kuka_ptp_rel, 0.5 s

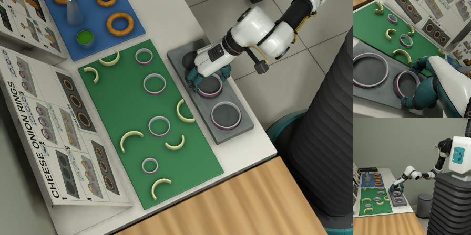R joints -19 25 125 2 -72 38, 348 -345 849, 0 0 -100, 92 -38 0, 64, tips 15 8 124, 24 87 126, 6 87 125, -10 42 56, -22 41 51. Torso joints 388. Base. Camera 863 93 2065, -28 -31 -91, -75 66 1

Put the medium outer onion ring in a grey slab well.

PTP_REL {A1 0.02, A2 -0.70, A3 -0.93, A4 -0.44, A5 0.90, A6 -0.44}
GRIP(73.2)
SET_thumb({thumb_x -1.1, thumb_y -17.2, thumb_z -0.1})
SET_index({index_x 0.3, index_y 11.9, index_z -0.1})
SET_middle({middle_x 0.0, middle_y 11.9, middle_z 0.9})
SET_ring({ring_x 0.1, ring_y -0.5, ring_z -0.1})
